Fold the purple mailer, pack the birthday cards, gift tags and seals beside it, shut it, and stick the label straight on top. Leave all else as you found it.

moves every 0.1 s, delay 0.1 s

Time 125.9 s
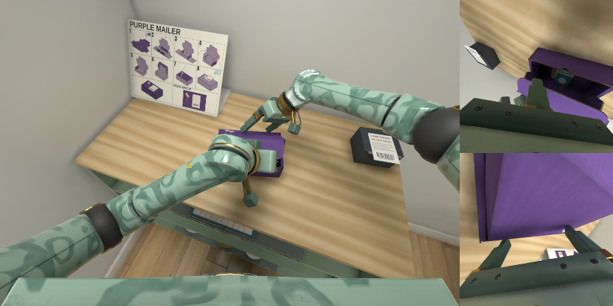C555 R526630364447585505422454458110e592562303 L527618327545575549411533530000e440602275 E500555

L500516507
L500512510
L500511511
L500511511
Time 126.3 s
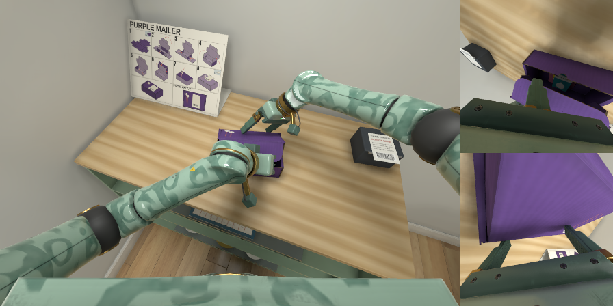C555 R526630364447585505422454459110e592562303 L527623330545575549411533530000e439602275 E500555

L500510511
R500504498 L501509510
R500510498e497502500 L501508508
R499512497 L500506506
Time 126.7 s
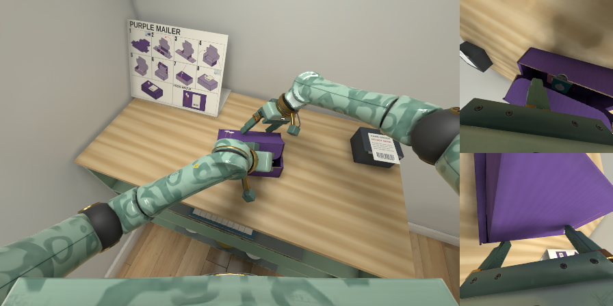C555 R526632364447585505422453459110e591563303 L528627334544575549411533530000e440602276 E500555

hold
hold
hold
R500509497 L500501498
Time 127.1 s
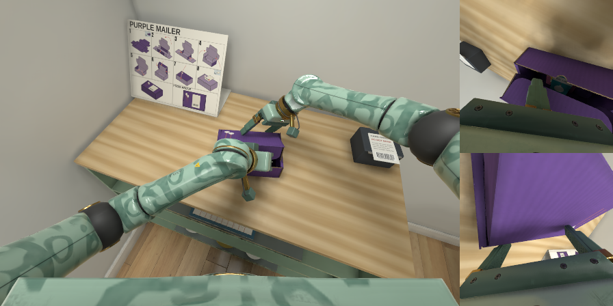C555 R526633364446584505422452460110e591563303 L527628335544575549411533530000e440602276 E500555

R500512497 L500504496e497500499
R500514497 L500504497
R500516497 L501503499
R500517498 L500502497
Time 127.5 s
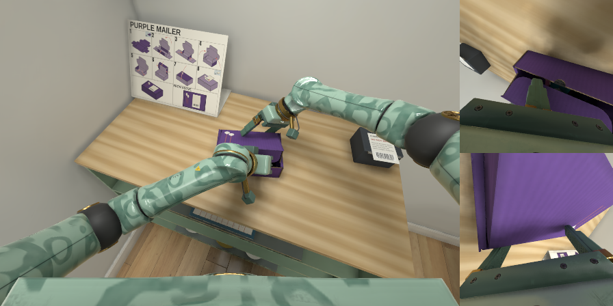C555 R526635364445583504423451459110e590565303 L527631334544575549410533530000e439602276 E500555

R500518498 L500499494
R500517498 L499494488
R500517498500501497500 L498491484
R500514500 L499494488
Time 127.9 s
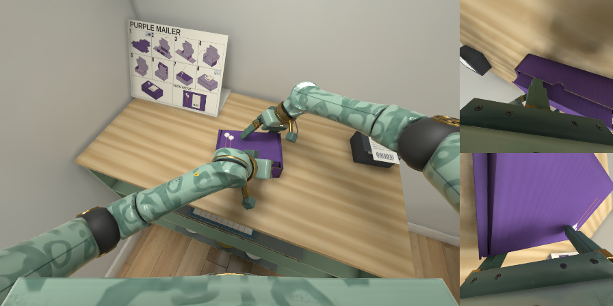C555 R526640363446584504422452459110e588567303 L527629329544575549411533530000e438603273 E500555

R500509501
hold
L500500501
hold
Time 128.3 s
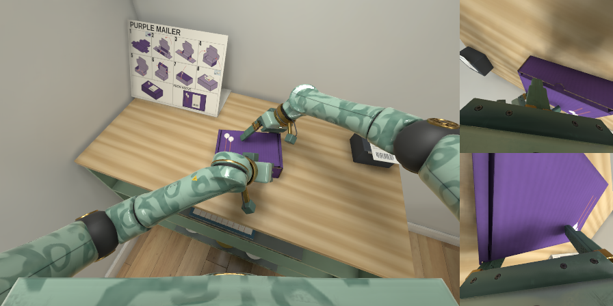C555 R526640364445583504423451459110e587568303 L527629328544575549411533530000e438604273 E500555

hold
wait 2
L499500501
hold
L500500501
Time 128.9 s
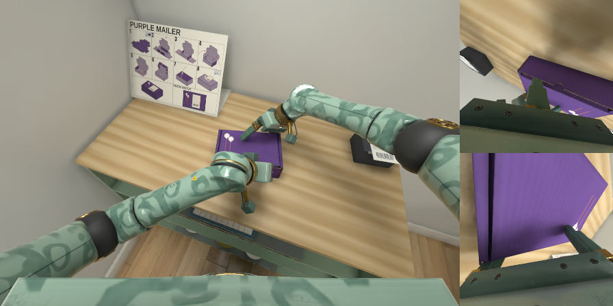C555 R526640364445583504423451459110e587568303 L527629328544575549411533530000e438604273 E500555

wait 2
R500498502500500498500 L478498497
R501485503500500500500 L455497494
R502466503 L445498496e447494490
R504457501 L451499499
